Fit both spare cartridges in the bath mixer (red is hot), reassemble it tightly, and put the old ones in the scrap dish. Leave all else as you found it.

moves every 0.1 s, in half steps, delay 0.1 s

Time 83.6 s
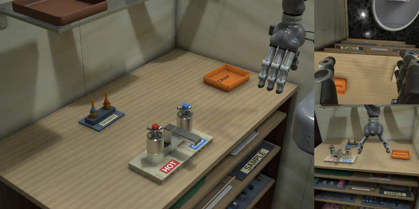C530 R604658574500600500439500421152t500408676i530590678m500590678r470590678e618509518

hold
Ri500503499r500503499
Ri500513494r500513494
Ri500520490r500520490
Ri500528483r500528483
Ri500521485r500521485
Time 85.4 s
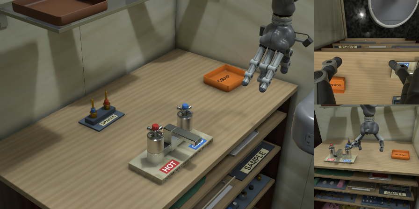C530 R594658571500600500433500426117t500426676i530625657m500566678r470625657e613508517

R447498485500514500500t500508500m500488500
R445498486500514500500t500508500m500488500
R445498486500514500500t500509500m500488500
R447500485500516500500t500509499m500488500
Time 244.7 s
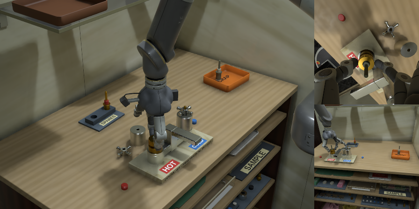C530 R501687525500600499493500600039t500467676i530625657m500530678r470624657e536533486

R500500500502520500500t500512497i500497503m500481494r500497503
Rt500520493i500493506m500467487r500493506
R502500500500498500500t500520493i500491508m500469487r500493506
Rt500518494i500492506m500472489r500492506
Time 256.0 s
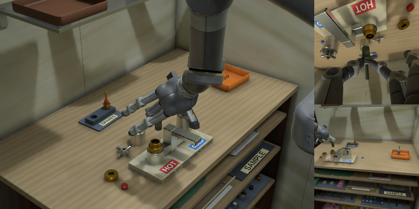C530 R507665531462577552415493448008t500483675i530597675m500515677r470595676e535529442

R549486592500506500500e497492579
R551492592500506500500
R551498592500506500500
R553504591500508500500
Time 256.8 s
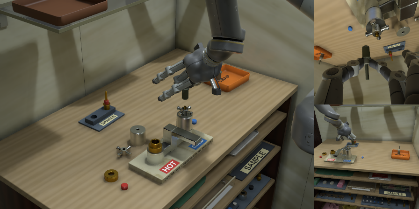C530 R527664569467577555410493456008t500483675i530595676m500515677r470595676e534531475

R553516589500508500500e511530577
R553516589500508500500e513532575
R551518590500506500500
R551518590500506500500
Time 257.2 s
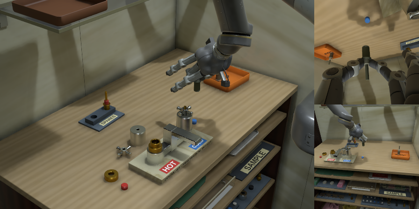C530 R539668589470577556408493462008t500483675i530595676m500515677r470595676e537537493

R553520589500508500500
R551520588502508500500
R551522588502508500500e527542565
R551522588500506500500e531544564
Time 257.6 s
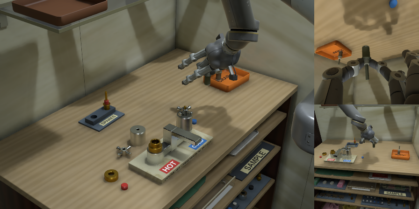C530 R550672609473577558406493467008t500483675i530595676m500515677r470595676e543544510

R551522588500506500500e537542563
R551524588502506500500
R549526588502506502500
R549526588502506502500
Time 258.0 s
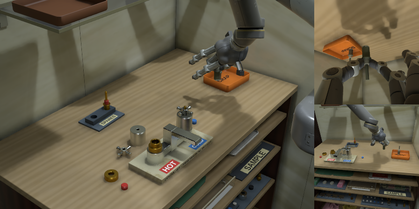C530 R561678629476577559405493471008t500483675i530595676m500515677r470595676e551553524

R551524588502506500500
R546524578500506500500
R540520569e542550538
R530514552502502500500e533542530
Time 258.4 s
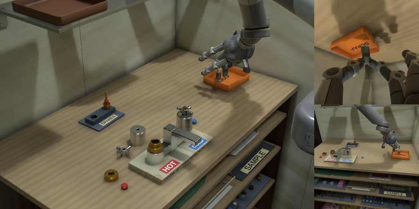C530 R571684648479577560403493475008t500483675i530595676m500515677r470595676e563564537

R517510534502502500500
R509504519
hold
hold
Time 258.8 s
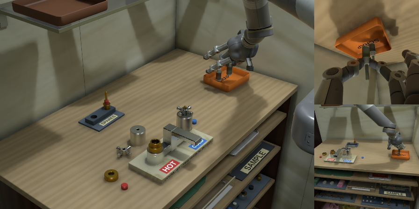C530 R576687656480577561403493477008t500483675i530595676m500515677r470595676e569570542

hold
hold
R500514500
R500532500
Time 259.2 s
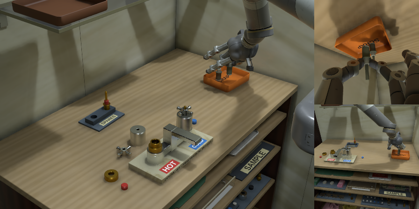C530 R576687657480576561403493477008t500483675i530595676m500515677r470595676e569571542

R500542500
R500540500
R500528500
R500518498t500525488m500461478
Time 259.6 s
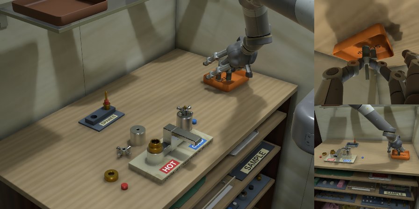C530 R576695657480576561403493477008t500483675i530595676m500515677r470595676e570577543

Rt500509497m500486495
R500504498t500499500m500501500
R500500500t500498500m500502500
Rt500497499m500502499
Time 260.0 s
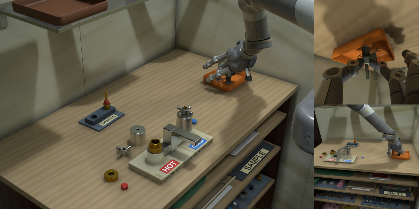C530 R576697657480576561403493477011t500482675i530595676m500516678r470595676e570579543

Rm500501499
Rt500498500
Rt500499500m500501500
R500496500i500505497m500502500r500505497
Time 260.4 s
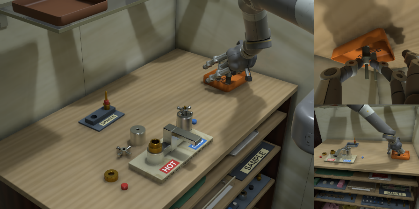C530 R576697657480576561403493477016t500479675i530595676m500518677r470595676e570579543

R500482500t500499501i500517491m500502501r500517491
R500464500t500498501i500522486m500502501r500520488
R500442500i500518489m500502501r500517490
R497430496i500513490r500513491
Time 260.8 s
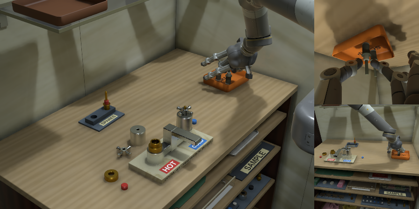C530 R576693657480576561403493477019t500478675i530610669m500520678r470609669e570575543

R478436489498496500500i500509493m500501500r500510492e481448480
R454450478498492498500
R428464466495488497500i500503497r500504497
R415474460495484497500
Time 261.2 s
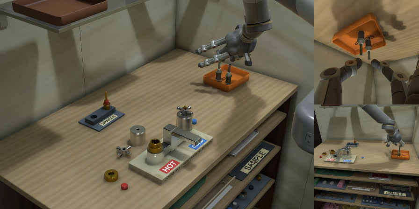C530 R571680654478577560404493474021t500477675i530624658m500521678r470622659e566564539

R409480456496482499500r500501499
R407484455496480499500
R406486453496478499500
R407488455496478499500
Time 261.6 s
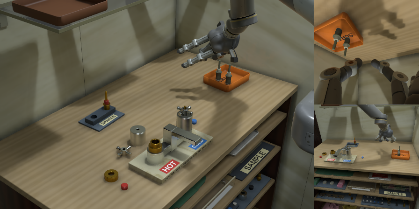C530 R552675644472579555408494461021t500477675i530624657m500521678r470624657e558557532

R407490455496478499500e467490470
R407492455498476498500
R407494455498476500500
R407494455498476500500
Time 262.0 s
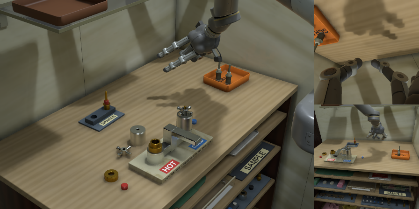C530 R531673634464580547416494446021t500477675i530624657m500521678r470624657e552554525

R407496455498476500500
R405498455498476502500
R405498455500476502500
R409500454500476502500
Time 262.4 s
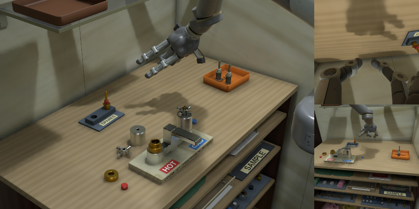C530 R508672622455581538429493430021t500477675i530624657m500521678r470624657e546553519

R406500453501476504500
R407504455501478504500
R407504457503478504500e477520481
R407508455503478504500e475526481
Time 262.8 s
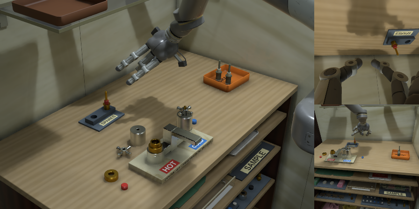C530 R489672613448580531440492420021t500477675i530624657m500521678r470624657e543555517

R407510455503480506500
R409514456503482506500
R420518461503486504500
R435520469503488504500
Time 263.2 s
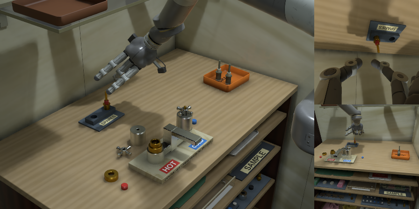C530 R469675603442577524454492412021t500477675i530624657m500521678r470624657e538561513

R459520480
R480520491500496502500
R493510497
hold
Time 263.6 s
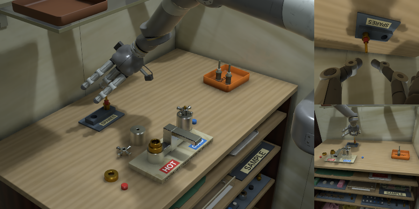C530 R459679598439576521459493409021t500477675i530624657m500521678r470624657e535567512

hold
hold
R500516500
R500534500
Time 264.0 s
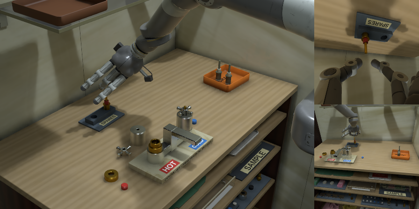C530 R459681598439576521460493409021t500477675i530624657m500521678r470624657e536568512

R500550500
R500556500
R502552500
R500540502
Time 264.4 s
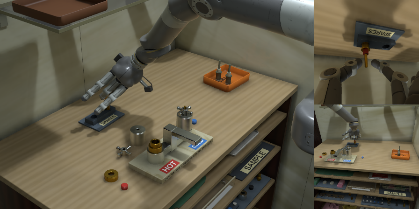C530 R459691598439576521460493409021t500477675i530624657m500521678r470624657e536575514

R500526500
R500514500t500503500m500496500
R502506500t500504500m500495500
R500502500m500495500
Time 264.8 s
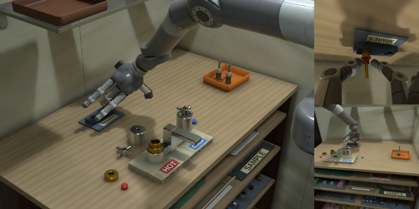C530 R459696598439576521460493409018t500478675i530624657m500520678r470624657e536580515

Rt500504500m500495500
Rt500499500m500498500
Rt500511495i500497503m500481491r500497503
Rt500524488i500494505m500463478r500494505
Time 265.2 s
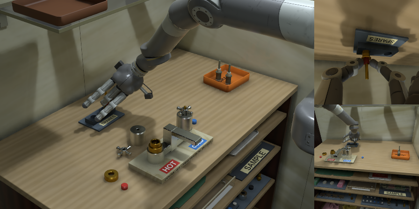C530 R459696598439576521459493409013t500480676i530624657m500516679r470624657e536581515

Rt500534481i500493506m500452467r500493506
Ri500492506r500492506
R500496500i500492506r500492506
R500482500t500531483i500492506r500492506
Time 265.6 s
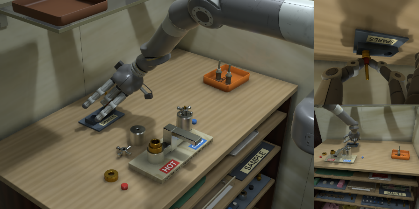C530 R459696598439576521459493409008t500483674i530616664m500514677r470616664e536581515

R502464498i500492505r500492505
R511448480500504500500i500492505r500492505
R524444458498510498500i500492505r500492505
R535448434497514496500i500492505r500492505e482402442
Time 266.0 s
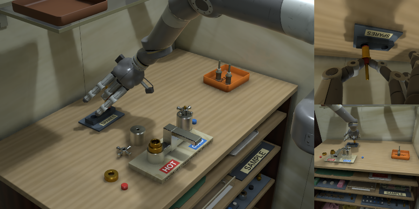C530 R461686594440576523456492410008t500483674i530605671m500514677r470605671e535568511

R545460417497516496500i500492504r500492504e482406430
R551468408499520496500e483414422
R553474408499522496500e484426415
R553478406498522498500i500497501r500497501e485438409
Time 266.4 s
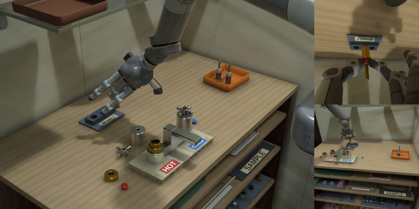C530 R470679578444577530446493416008t500483674i530597675m500514677r470598675e532553499

R553482404498524498500
R553484404500524498500
R553484406502524498500
R553488406502524500500
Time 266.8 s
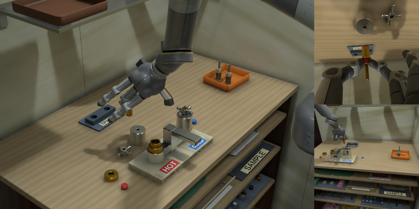C530 R484674555451578540430493429008t500483674i530595676m500514677r470595676e529539472

R553490404500524500500
R555492405500522500500
R553496408502520502500
R547500417502516502500
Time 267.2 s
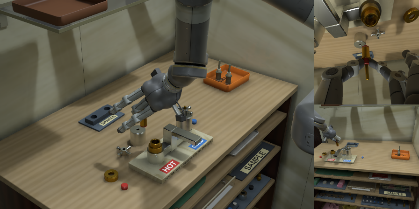C530 R494673537457577546421492440008t500483674i530595676m500514677r470595676e529536455

R539504432502512500500
R526510456502508500500
R515512476502506500500
R507508491
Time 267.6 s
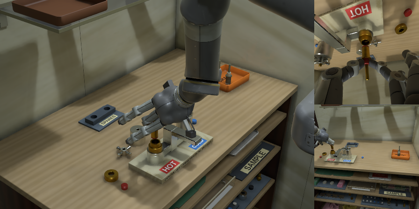C530 R502674524460576551416492446008t500483674i530595676m500514677r470595676e531538436

hold
hold
hold
hold
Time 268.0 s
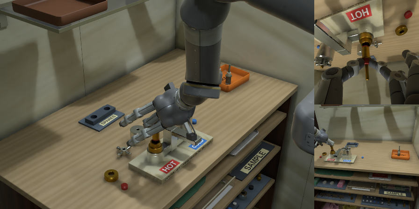C530 R502675524461576552416493447008t500483674i530595676m500514677r470595676e530539434

R500502498
R500506498
R500510498
R500512500e493516495
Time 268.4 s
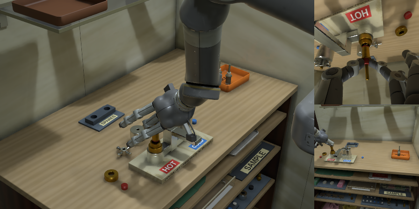C530 R502676523461576552416493447008t500483674i530595676m500514677r470595676e530539434

R500510500e493514495
R500510500e494512499
R500510500e496510499
R502512500
